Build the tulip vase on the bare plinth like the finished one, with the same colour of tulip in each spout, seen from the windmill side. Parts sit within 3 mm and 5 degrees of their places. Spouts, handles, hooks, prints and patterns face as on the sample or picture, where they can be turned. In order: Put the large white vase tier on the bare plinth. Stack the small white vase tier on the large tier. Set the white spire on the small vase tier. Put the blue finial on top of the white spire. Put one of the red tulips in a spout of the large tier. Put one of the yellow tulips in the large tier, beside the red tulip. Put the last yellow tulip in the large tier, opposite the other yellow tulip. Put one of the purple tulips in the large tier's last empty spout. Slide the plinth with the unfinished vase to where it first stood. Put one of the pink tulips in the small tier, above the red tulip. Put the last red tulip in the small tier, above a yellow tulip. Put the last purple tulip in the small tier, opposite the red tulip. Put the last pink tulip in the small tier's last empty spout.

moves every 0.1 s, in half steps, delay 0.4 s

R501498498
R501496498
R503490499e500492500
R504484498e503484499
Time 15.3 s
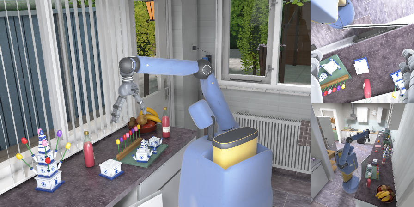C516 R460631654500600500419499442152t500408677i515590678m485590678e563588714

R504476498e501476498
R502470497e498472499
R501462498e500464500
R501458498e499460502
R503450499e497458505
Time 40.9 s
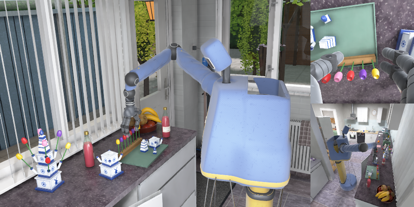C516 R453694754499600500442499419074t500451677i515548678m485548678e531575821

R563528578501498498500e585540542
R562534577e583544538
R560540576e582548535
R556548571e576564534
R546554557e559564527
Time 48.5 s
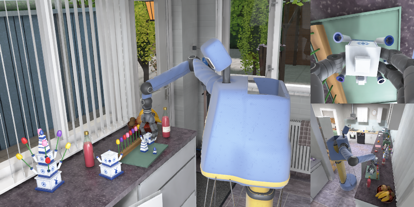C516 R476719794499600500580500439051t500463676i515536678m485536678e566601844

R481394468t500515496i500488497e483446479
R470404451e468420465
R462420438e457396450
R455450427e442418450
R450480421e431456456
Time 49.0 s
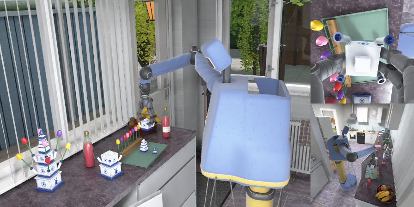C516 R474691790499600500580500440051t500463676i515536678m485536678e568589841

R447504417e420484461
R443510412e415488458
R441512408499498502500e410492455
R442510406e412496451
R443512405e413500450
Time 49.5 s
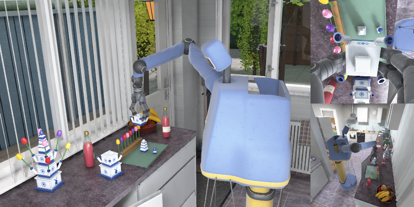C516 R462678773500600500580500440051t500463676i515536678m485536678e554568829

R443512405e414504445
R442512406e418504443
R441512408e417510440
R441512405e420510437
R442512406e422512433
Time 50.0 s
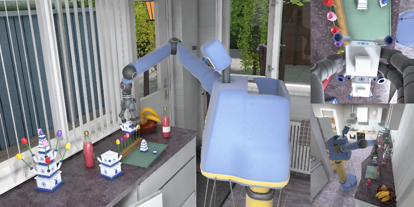C516 R446682749500600500580500440051t500463676i515536678m485536678e529564814

R442512406e424514430
R443514409e428516431
R449518418e437520436
R459518432499498502500e449522447
R474516456e464520467
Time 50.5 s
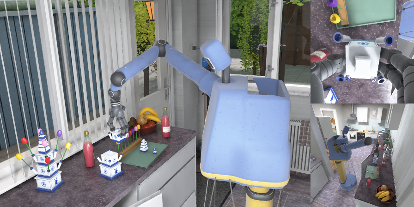C516 R430686724500600500580500440051t500463676i515536678m485536678e507565796

R490514479e481516485
R498506492
hold
Rt500514497
hold
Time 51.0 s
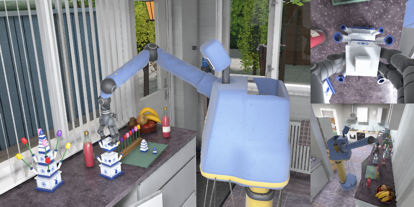C516 R418692707500600500581500441051t500463676i515536678m485536678e492568780

hold
R499500497
R500502500
R500504500501502498500i500489498m500489498
R498506499
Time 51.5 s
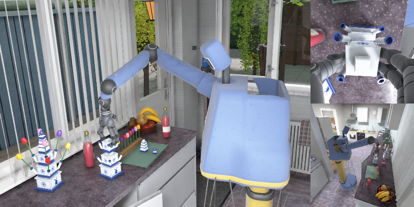C516 R418693707500600500581500441051t500462676i515536678m485536678e491569779

R499506497
R502506497t500514497
R504506498
R504508498
R501506498
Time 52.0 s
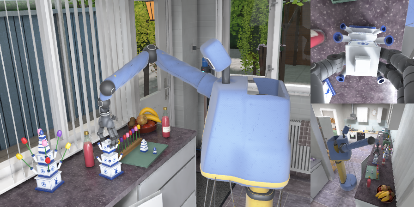C516 R417695707500600500580500440051t500462676i515536678m485536678e490570779

R499506497
R501506496
R502506497
R502504497
R502504497
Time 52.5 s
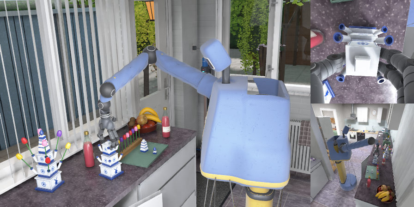C516 R417698708501600500580500440051t500463676i515536678m485536678e489572779

R502496497
hold
hold
hold
hold
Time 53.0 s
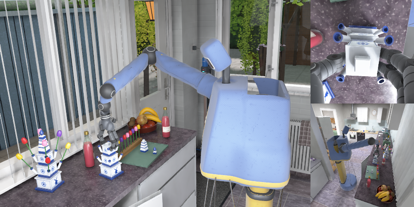C516 R417699708500600500580500440051t500462676i515536678m485536678e489573779

hold
Rt500507499i500495499m500495499
R502496497t500501500i500499500m500499500
R502494497t500499500i500502500m500502500
R502492497t500497500i500503500m500503500
R501484498t500497500i500504500m500504500
R501472498t500492500i500507500m500507500
R502458497t500489500i500510500m500510500
R507452500t500492500
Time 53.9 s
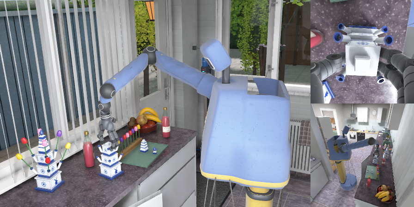C516 R418699707500600500580500440054t500461677i515537678m485537678e489573779

R522462514
R539480531
R559498549500498500500e543496555
R574512559t500504500i500496500m500496500e550502565
R579520562501498498500t500510500i500495500m500495500e554508570
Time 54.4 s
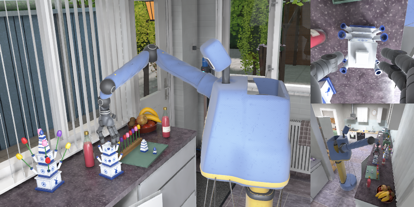C516 R418691708500600500580500440075t500450677i515547678m485547678e491569780

R578522564501498498500t500505500i500495500m500495500e556516571
R574524569501498498500t500505500i500495500m500495500e559520573
R570526571501498498500t500503500i500495500m500495500e562522573
R565526575i500498500m500498500e564524569
R562526580501498498500t500509498i500494499m500494499e568524567
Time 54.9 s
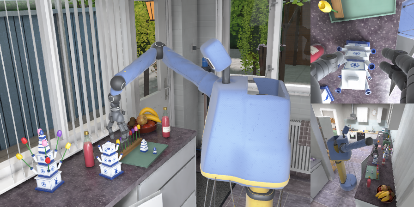C516 R433692721500600500581500441070t500453677i515546678m485546678e504568795

R555526583500496500500t500503499i500498499m500498499e570526564
R549526585t500499500i500499500m500499500e572530562
R542526588501498498500e569532558
R540526592e568532553
R536526594e570532549
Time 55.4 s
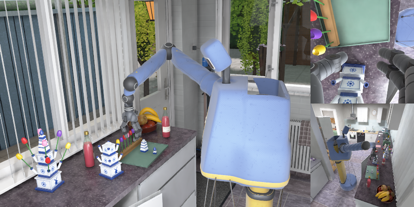C516 R452699742500600500582500443057t500460676i515540678m485540678e521573814

R534526590502498501500e569532544
R529528579e559532537
R524528564e548528529
R516524542e528524519
R508518520501498498500
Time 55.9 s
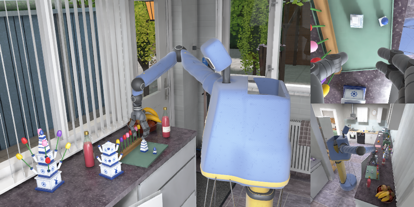C516 R463707767500600499583499444057t500460676i515539678m485540678e541581829

R504508505
hold
hold
hold
R502498497
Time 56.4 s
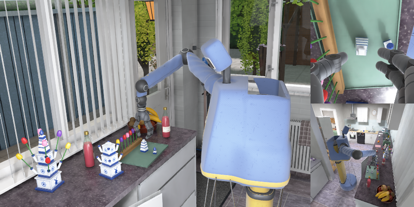C516 R468715782500600499584500446057t500460676i515539678m485540678e551587835

hold
hold
R502498497
hold
hold
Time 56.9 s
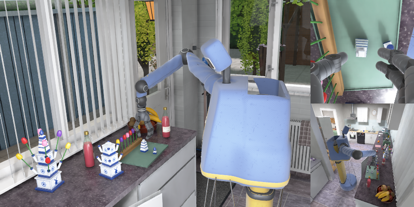C516 R468715782501600500584499446057t500460676i515539678m485540678e551587835

hold
R501506496501502503500e501518506
R499518494e499532509
R498536496e494550513
R499548497
R501556498
R502556497e492550509
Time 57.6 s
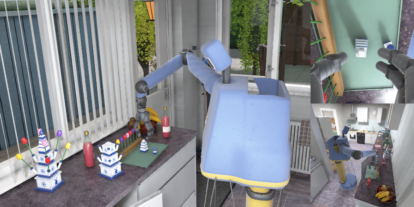C516 R468716782500600500584500445057t500460676i515539678m485540678e551588836

R502552497e497560512
R504546498t500504500i500496500m500496500
R502534497t500512500i500488500m500488500
R501522496t500512500i500488500m500488500
R502508497t500501500i500499500m500499500
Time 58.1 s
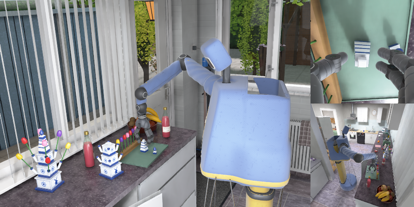C516 R468729782500600500584500445057t500460676i515539678m485539678e548599838

Rt500504499i500497499m500497499
Rt500509497i500493498m500494498
R501498498t500515496i500488497m500488497
hold
hold
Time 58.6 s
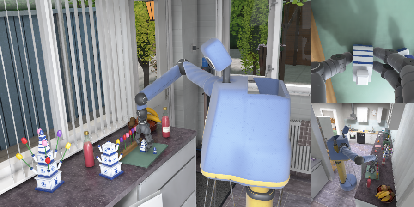C516 R468738782500600500584500445038t500469677i515530678m485530678e547606838

hold
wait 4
R502484497
R501470496
R497450483
R492432468
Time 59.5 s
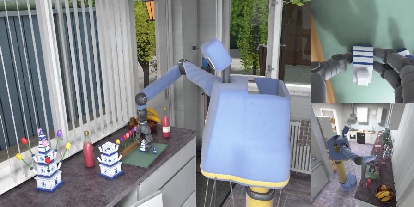C516 R468738782500600500584500445034t500472676i515528677m485528677e547606839

R484422448e478460483
R479422433e463452473
R476422421500502500500
R476424421
R474426420501502498500
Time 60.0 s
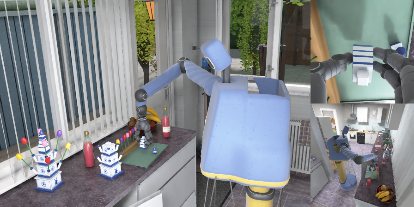C516 R467729779499600500584501445034t500472676i515528677m485528677e547602838

R471428418e444458458
R467432416e444448451
R462434417498502499500e449426440
R457436416e448432437
R453438418500502500500e447450438
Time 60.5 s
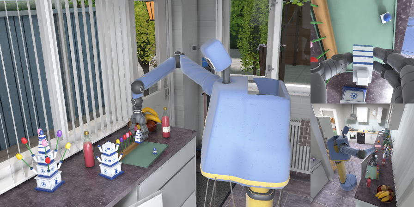C516 R460709760499600501583501444034t500472676i515528677m485528677e535590829

R448446420e445466442
R442452421499502502500e443474438
R434460422e440482436
R428466423500502500500e437488432
R425472426500502500500e435492428
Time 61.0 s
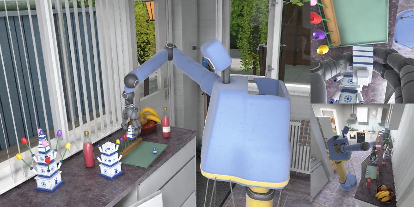C516 R450692738500600501582500443034t500472676i515528677m485528677e520573812

R425478428e440496428
R432484436e448500437
R446490447499502502500e458506448
R467498466e471510468
R485506483e483512486
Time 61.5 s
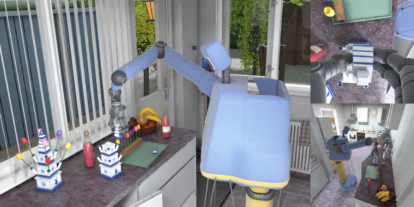C516 R431683718500600501581500441034t500472676i515528677m485528677e503567793

R496506495
hold
hold
hold
R501498496
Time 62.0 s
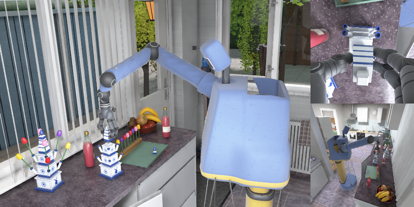C516 R418682707500600500580500440034t500472676i515528677m485528677e493567780

R499502497502500501500
R498506499
R499506497
R499506497
R501506498
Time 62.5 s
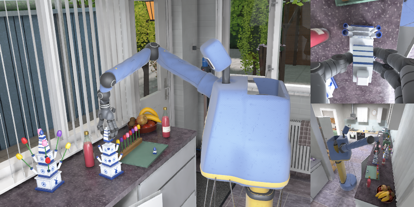C516 R418682707500600500580500441034t500472676i515528677m485528677e493567780

R501508498
R502508497
R502508497
R502508497
R502508497
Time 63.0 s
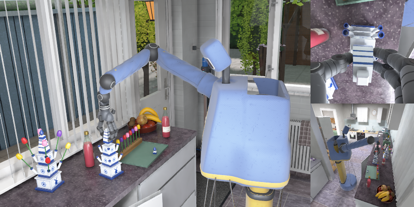C516 R417685707500600500580501441034t500472676i515528677m485528677e492569780

R502508497
R502506497
R502506497
R502496497
hold
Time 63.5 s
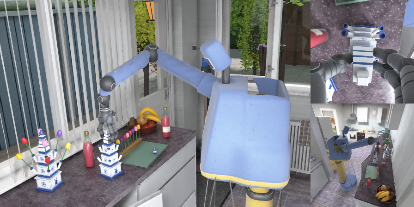C516 R417688708499600501580501440034t500472676i515528677m485528677e491570781

hold
hold
hold
hold
Rt500508498i500493499m500494499
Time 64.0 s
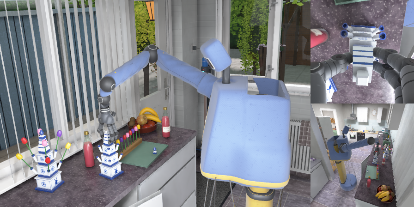C516 R417689708499600501580501440034t500472676i515528677m485528677e491571781

Rt500502500i500498500m500498500
R502494497t500499500i500501500m500501500
R502492497t500498500i500502500m500502500
R502484497t500497500i500504500m500504500
R502470497t500494500i500505500m500505500
R502446497t500491500i500508500m500508500e517450482
R499426497e527428474
R502418497
